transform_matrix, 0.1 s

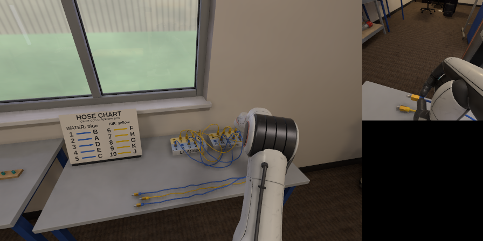R 503 -409 98, 12 -47 -87, -99 4 -15, 0, tips 24 52 156, 26 78 158, 9 64 89, -14 61 79, -31 59 72. Base. Camera 29 139 775, 82 -15 -56, -18 -98 0
matrix: -0.106 -0.988 0.116 0.503 -0.880 0.039 -0.474 -0.409 0.464 -0.152 -0.873 0.098; gripper: 0.000; thumb: 0.024 0.052 0.156; index: 0.026 0.078 0.158; middle: 0.009 0.064 0.089; ring: -0.014 0.061 0.079; little: -0.031 0.059 0.072
base: 0.000 0.000 0.000

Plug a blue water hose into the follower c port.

matrix: -0.214 -0.956 0.199 0.512 -0.898 0.112 -0.425 -0.406 0.384 -0.270 -0.883 0.116; thumb: 0.026 0.068 0.148; index: 0.029 0.064 0.149; middle: 0.009 0.064 0.090; ring: -0.015 0.062 0.079; little: -0.031 0.059 0.073
